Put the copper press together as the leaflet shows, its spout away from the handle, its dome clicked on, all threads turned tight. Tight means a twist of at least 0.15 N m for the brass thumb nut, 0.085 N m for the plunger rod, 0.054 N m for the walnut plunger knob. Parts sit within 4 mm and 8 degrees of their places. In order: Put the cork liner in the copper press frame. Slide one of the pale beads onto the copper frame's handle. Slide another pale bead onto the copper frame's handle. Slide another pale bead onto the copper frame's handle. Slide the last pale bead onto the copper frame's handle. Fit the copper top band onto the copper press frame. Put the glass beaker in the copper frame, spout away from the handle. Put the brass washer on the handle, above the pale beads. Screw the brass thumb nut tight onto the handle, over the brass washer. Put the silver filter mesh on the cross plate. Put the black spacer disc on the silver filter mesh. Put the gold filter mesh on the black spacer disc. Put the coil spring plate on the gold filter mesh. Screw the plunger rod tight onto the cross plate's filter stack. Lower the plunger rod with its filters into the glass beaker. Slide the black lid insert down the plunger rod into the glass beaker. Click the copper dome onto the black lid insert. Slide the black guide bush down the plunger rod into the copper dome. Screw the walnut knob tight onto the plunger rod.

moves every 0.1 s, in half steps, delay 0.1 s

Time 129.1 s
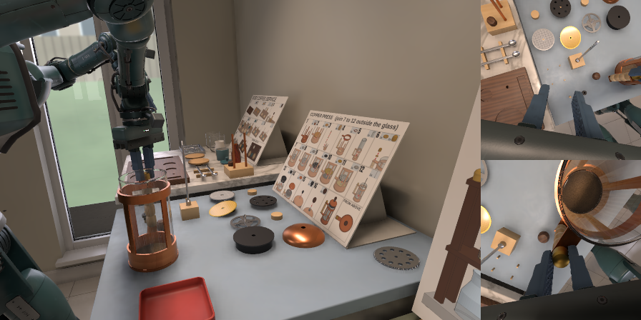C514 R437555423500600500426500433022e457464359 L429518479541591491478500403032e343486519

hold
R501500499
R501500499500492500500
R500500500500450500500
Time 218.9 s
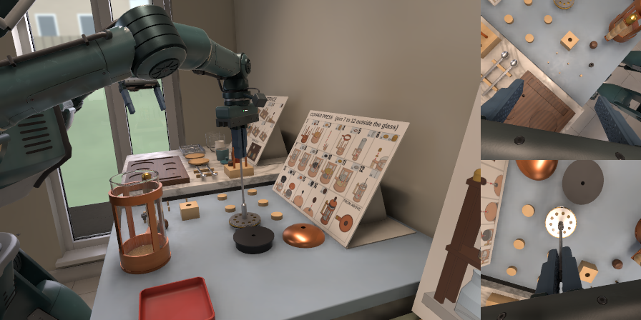C514 R494548438500600500421500438006e465485369 L424518492531591472432500426098e345508521

R499514501500620500500
R500514500500614500500
R500512500499572501500
hold
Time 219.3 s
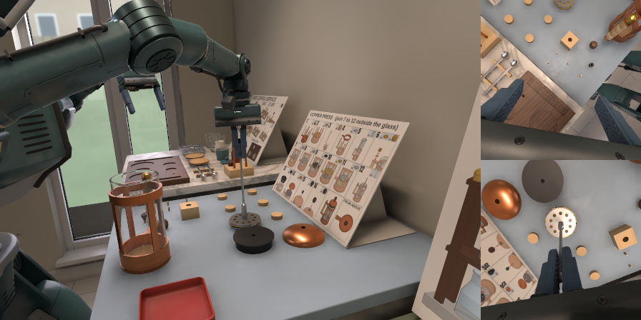C514 R494548438500600500400500508006e463483370 L424518492531591472432500426098e345508521

hold
hold
R497494500
R497474500
R494448497500498500500
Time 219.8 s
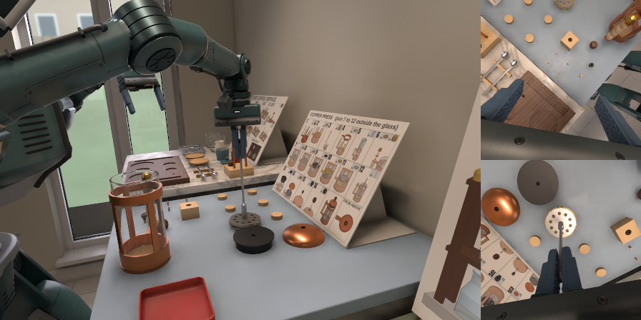C514 R494547438500600499400500509005e463482370 L424518493531591472432500426098e345508521

R488430492501492499500
R475416482501480499500
R467406473500468500500
R462402470501464501500
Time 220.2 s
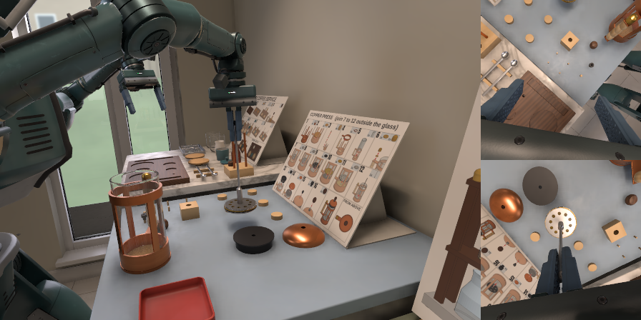C514 R489529434500600499400500495005e461473365 L424518492531591472432500426098e345508521

R459404470501464501500
R462406470500464500500
R462406470500462500500
R456408467500462500500
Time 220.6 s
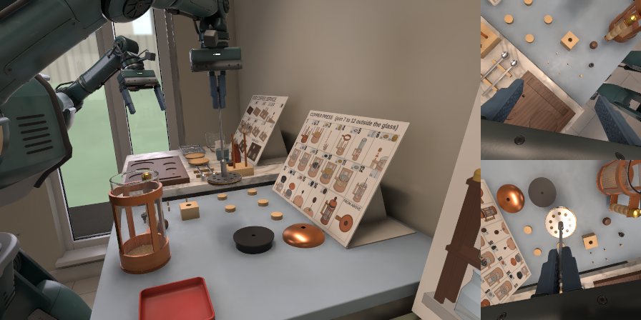C514 R481508428499600499405499468005e457463357 L424518492531591472432500426098e345508521

R449414460501464499500
R438430454501464499500
R430446447500464500500e480464440
R425468442499464501500
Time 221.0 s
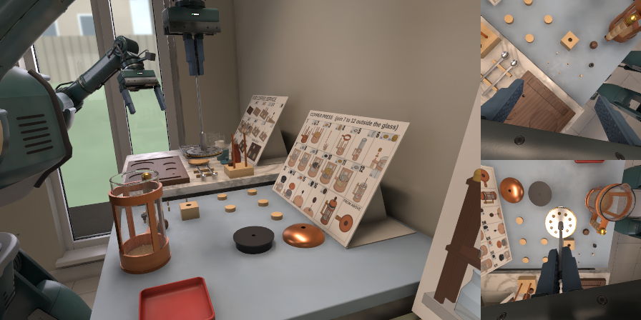C514 R470494420500600500416500446005e453455346 L424518492531591472432500426098e345508521

R423488440500466500500
R438502451500474500500
R459506467499482501500
R479506486
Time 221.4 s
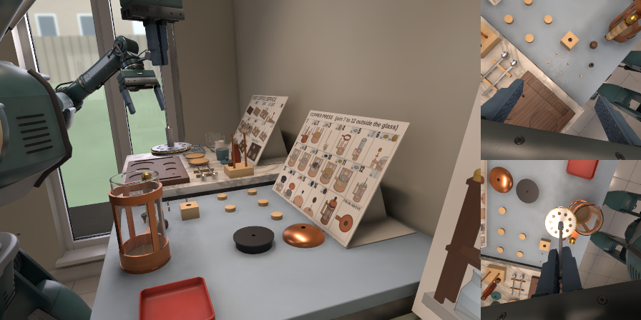C514 R454492408500600500431500427005e452453334 L424518492531591472432500426098e345508521

R492502497500498500500
hold
hold
R494500503494500505500
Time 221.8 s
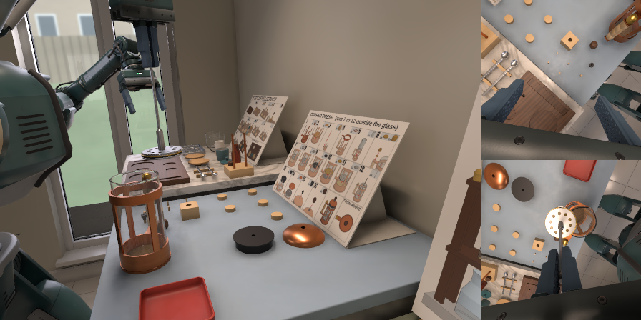C514 R453492407500600500432500427005e452452333 L424518492531591472432500426098e345508521

R487504504487500512500
R481510506482500516500
R477514508481500518500
R479520506482500516500
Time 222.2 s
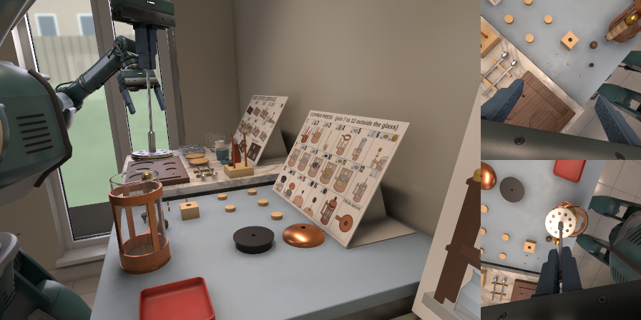C514 R449494408489599488433483428005e453454341 L424518492531591472432500426098e345508521

R483524505485500514500
R489526502490500509500
R491524502494500505500
R496522501497500503500
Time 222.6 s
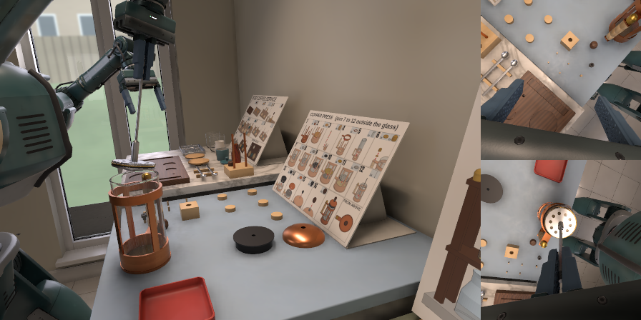C514 R447500409481596480435473429005e454456345 L424518492531591472432500426098e345508521

R500518500
R503512503
R505506506499500501500
R507504507
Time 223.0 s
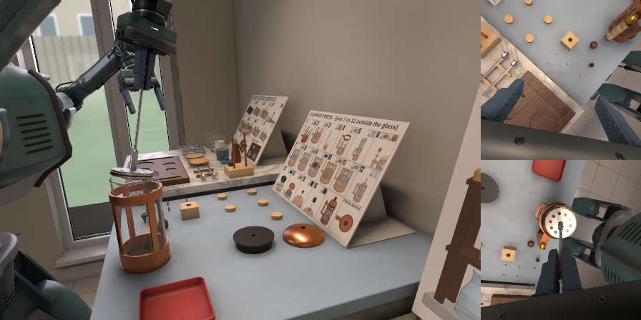C514 R447503409481596479435472430005e455457346 L424518492531591472432500426098e345508521

R505502506500500500500
R496504496506500495500
R486504485512500489500
R480502478516500485500
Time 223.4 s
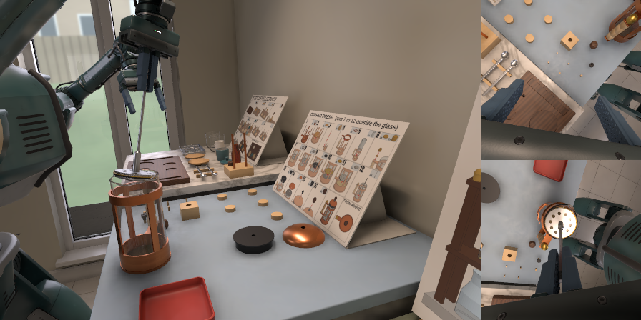C514 R446504409485597482434477429005e455456343 L424518492531591472432500426098e345508521

R480502478515500486500
R486502488509500492500
hold
hold
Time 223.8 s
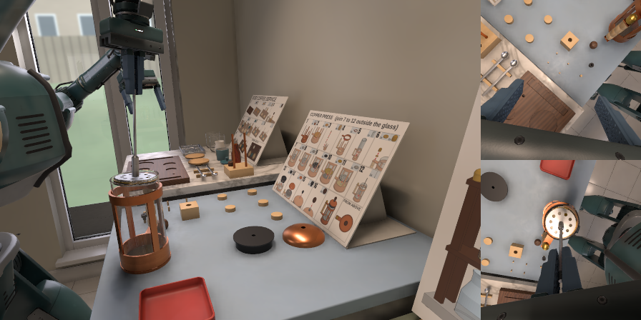C514 R443505405491599489433486427005e454455336 L424518492531591472432500426098e345508521

hold
R495506494506500497500
R488516487510500493500
R485520484510500491500
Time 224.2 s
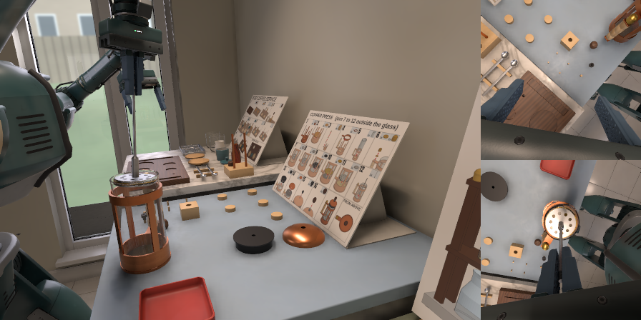C514 R442506404493599493433490427005e454455333 L424518492531591472432500426098e345508521

R486522485509500492500
R486526485509500492500
R488532487507500493500
R493550493
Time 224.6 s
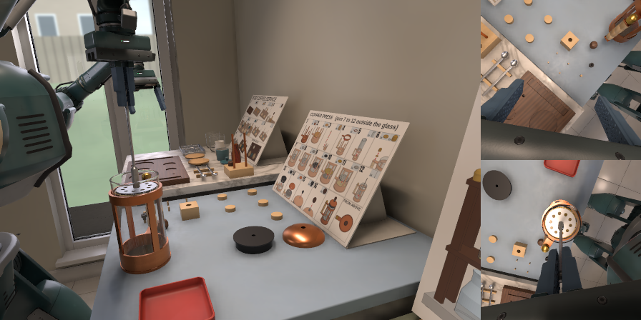C514 R439512401499600499432499427005e453455327 L424518493531591472432500426098e345508521

R499568499
R501578501
R500580500500500500500
R500578500e515516516
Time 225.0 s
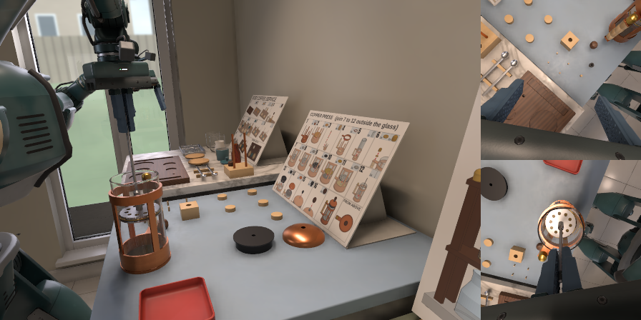C514 R439529401500600500432500427005e457459329 L424518492531591472432500426098e345508521

R500572500
R500556500
R500538500
R500526500
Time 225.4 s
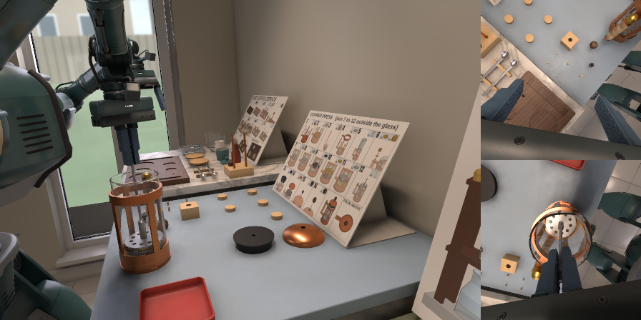C514 R439541401500600500432500427005e460462333 L424518493531591472432500426098e345508521

R500520500
R500510500
R500502500
hold
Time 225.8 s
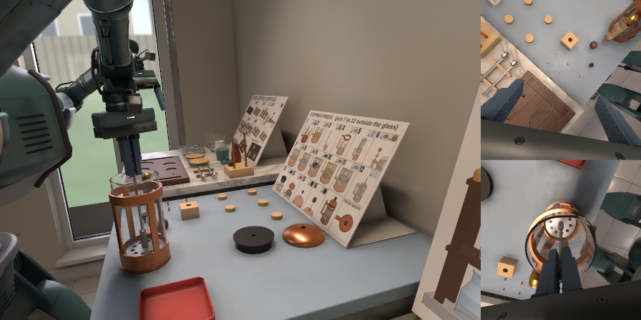C514 R439545401500600499432500427005e461463334 L424518492531591472432500426098e345508521

hold
R500504500500500500525
hold
hold
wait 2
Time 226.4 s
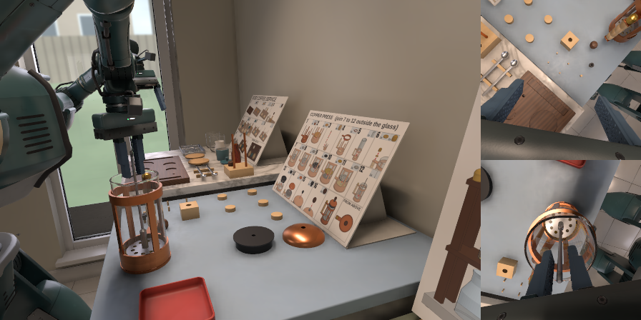C514 R439545401500600499432500427030e461463334 L424518492531591472432500426098e345508521

hold
R500488500
R500468500
R500450500
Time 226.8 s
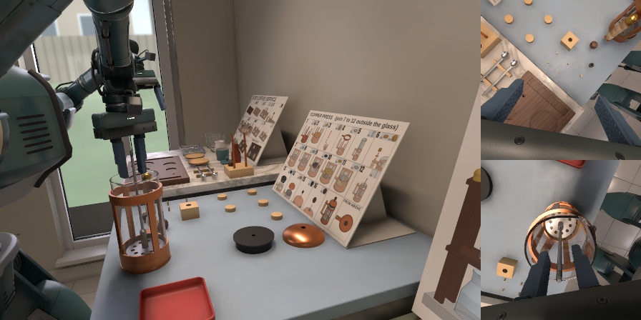C514 R439542401500600499432500427030e460462333 L424518493531591472432500426098e345508521

R500440500
R513438502502492496540
R539440507502480490540
R567454511503472486540
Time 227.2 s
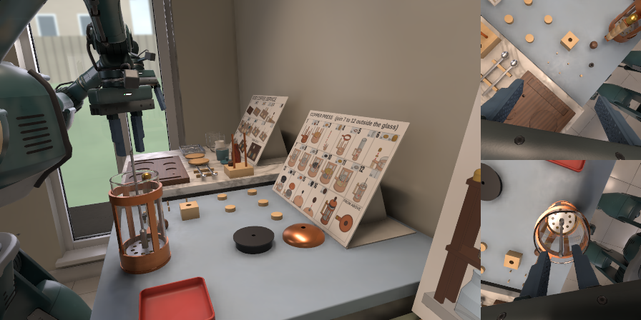C514 R443529401504600501437503422040e457459329 L424518492531591472432500426098e345508521

R591476517502468485540
R604498519501468483540
R607512519499468482540
R601530518501468480540
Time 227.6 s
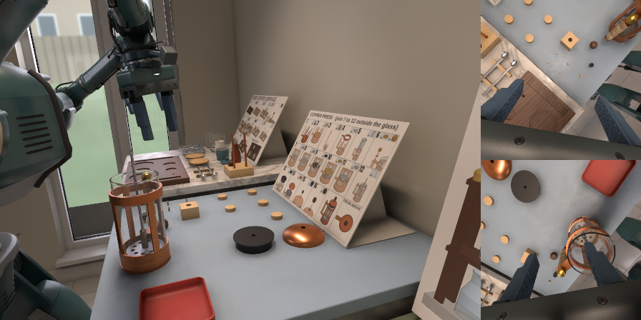C514 R464527405515599504459510409076e461464328 L424518492531591472432500426098e345508521

R593552518501468480534e521530508
R581570515498468480500
R566584513497468479500
R555592512497468479500
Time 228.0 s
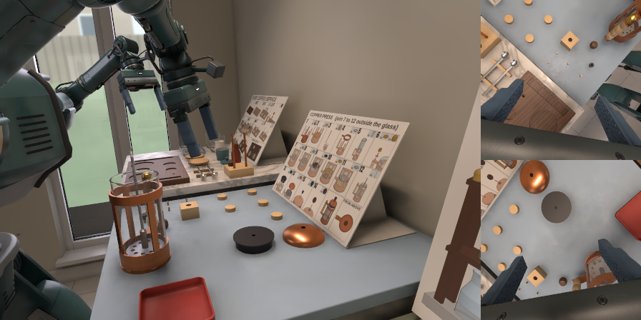C514 R482541408527596508484513402110e466472330 L424518493531591472432500426098e345508521

R545596510495468480500
R542598510494468479500
R542598510494470479500e519540526
R544598509494470479500e517544528
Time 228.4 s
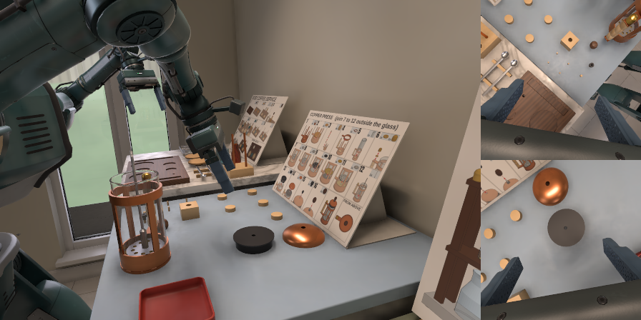C514 R492562410539591511509509401110e471481335 L424518492531591472432500426098e345508521

R542596510492470480500e516546529
R535582509492474483500
R525560507495482486500
R514538503498490491500
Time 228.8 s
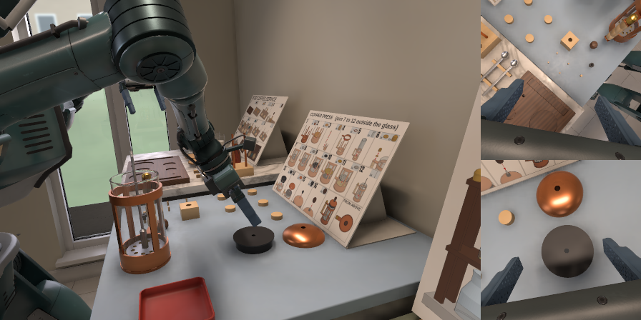C514 R500579412548586514528501404110e474490340 L424518493531591472432500426098e345508521

R504516502
R500504500499498499500
hold
hold
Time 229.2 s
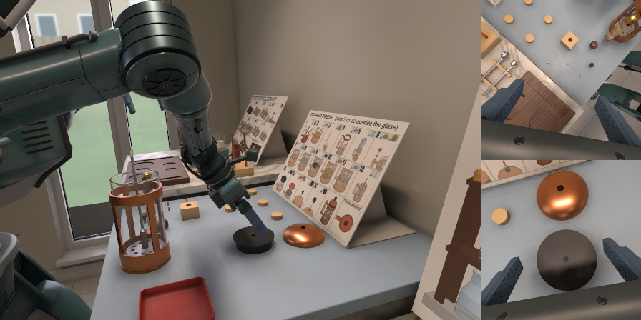C514 R500581412549586515530499405110e474491341 L424518492531591472432500426098e345508521

R500512497
R499524496
R499530496e506528495
R501530499e507538490
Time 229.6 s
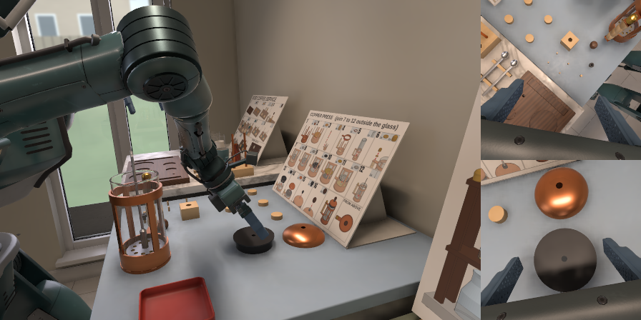C514 R500584411549586515530499405110e475495341 L424518492531591472432500426098e345508521

R501526499
R501522499500500500481
R500512500
hold
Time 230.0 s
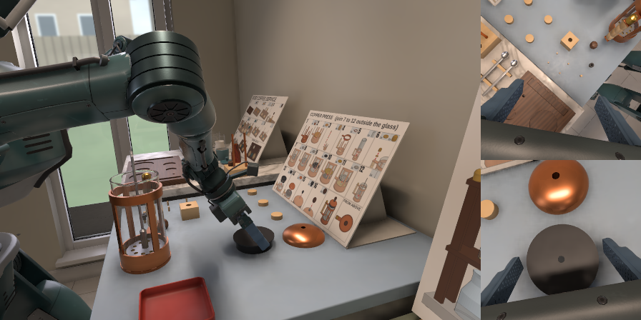C514 R500590411549586515530499405096e475500340 L424518492531591472432500426098e345508521

hold
R499498501
R499478501499496501494
R499452501497490503500
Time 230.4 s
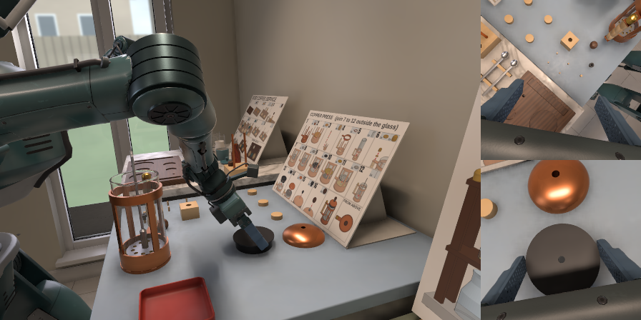C514 R500588411549586515531499405095e475499340 L424518492531591472432500426098e345508521

R497424500491470508500
R493406501485450514500
R485398498485438516500
R472400493487436515500e480448448
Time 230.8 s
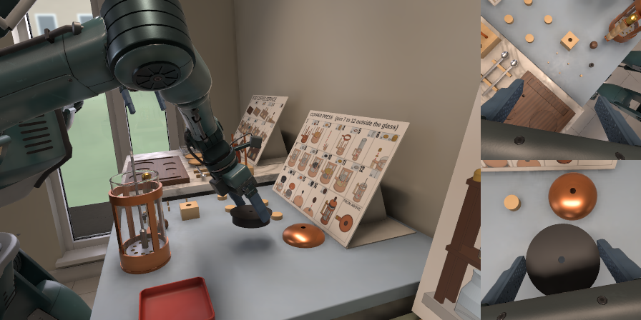C514 R499569411535591521560495420095e472486331 L424518493531591472432500426098e345508521

R455406484492436512500e478460441
R440414473494434511500
R428428466495434510500
R419436463500434508500
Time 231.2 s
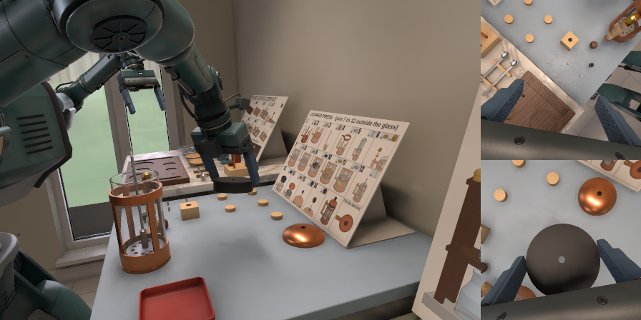C514 R487550406515594530591499458095e468480317 L424518492531591472432500426098e345508521

R414442460504434507500
R411446457507434507500
R411450457510434507500
R410450458513434505500e474518439
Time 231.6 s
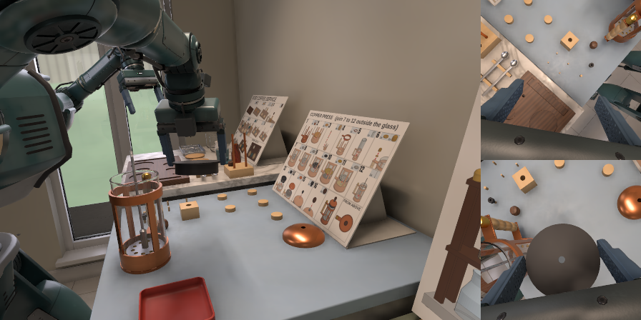C514 R465536396491592538599504512095e463483302 L424518492531591472432500426098e345508521

R410450458517436504500e471516442
R415450458518442502500
R433462466515454502500
R454476477513468502500
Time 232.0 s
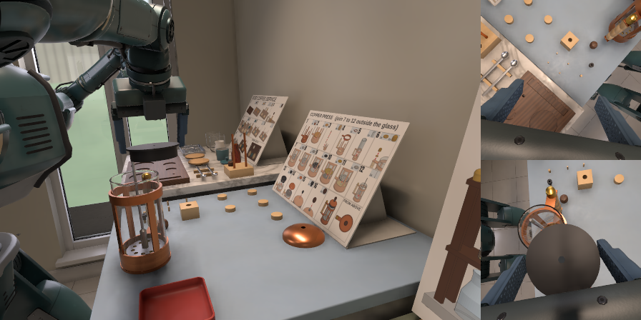C514 R450527389476587543588501547095e457487291 L424518492531591472432500426098e345508521

R476488489507482502500
hold
hold
hold
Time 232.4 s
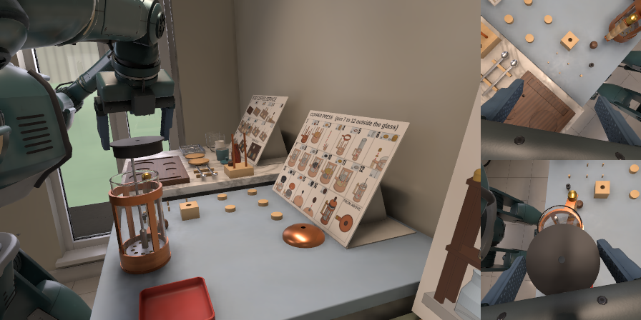C514 R447525388472585544584500554095e456488289 L424518492531591472432500426098e345508521

R488502519
R477502537
R471502545
R473502544
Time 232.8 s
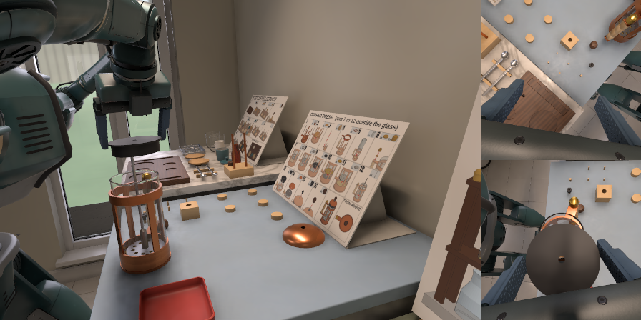C514 R443526394472586543584500554095e460485295 L424518493531591472432500426098e345508521

R476502539
R479502533e510478534
R485502525
R491502517
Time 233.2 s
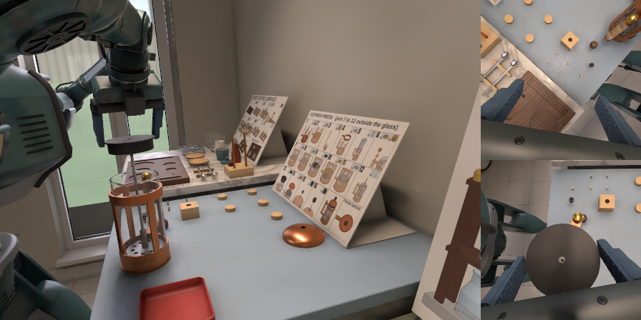C514 R438527402472586543584500554095e462481302 L424518493531591472432500426098e345508521

R495506507
R499512501
R500524500
R500536500
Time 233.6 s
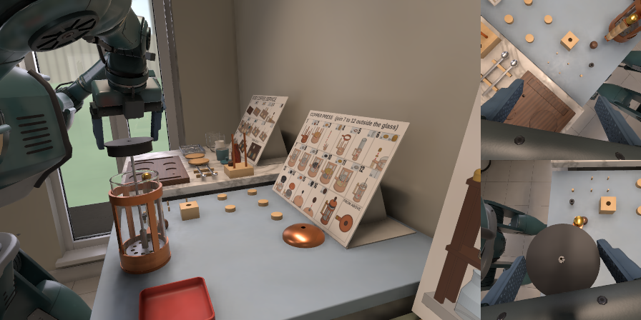C514 R438531402472586544584500554095e463482304 L424518492531591472432500426098e345508521

R500542500
R500542500
R500542500
R499542499
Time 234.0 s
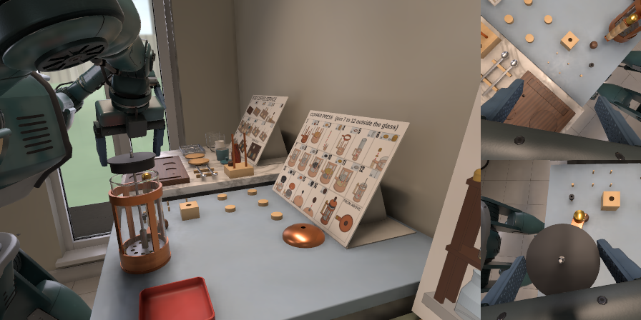C514 R438539402472586544584500554095e465486304 L424518492531591472432500426098e345508521

R500534500
R501526499
R499520499
hold
